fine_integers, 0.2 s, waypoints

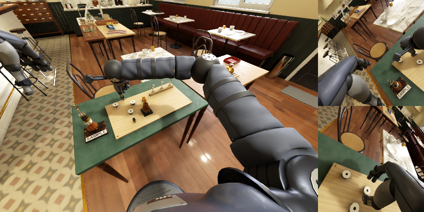R 604 37 947, 0 0 -100, 100 0 0, 40, tips 15 19 124, 24 74 125, 6 74 125, -10 40 66, -21 39 60. L 468 217 1173, 0 0 -100, -100 0 0, 96, tips 15 12 123, 21 -106 124, 4 -106 125, -13 -107 122, -28 -104 102. Base. Camera 125 -24 1336, 64 -20 -74, -30 -95 0
60441,3688,94658,-22217,-22183,45,4002,1515,1925,12418,2413,7427,12537,631,7427,12488,-963,4039,6617,-2112,3905,5962,46780,21709,117347,-22217,22207,12,9600,1508,1199,12309,2107,-10566,12423,400,-10621,12529,-1252,-10689,12155,-2813,-10439,10221,0,0,0

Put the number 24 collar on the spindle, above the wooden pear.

62416,7124,91959,-20827,-23517,-38,3974,1523,1901,12419,2410,7432,12534,628,7433,12485,-968,4055,6566,-2089,3897,5962,46807,21701,117361,-22218,22210,11,9600,1508,1199,12309,2107,-10566,12423,400,-10621,12529,-1252,-10689,12155,-2813,-10439,10221,1,0,1
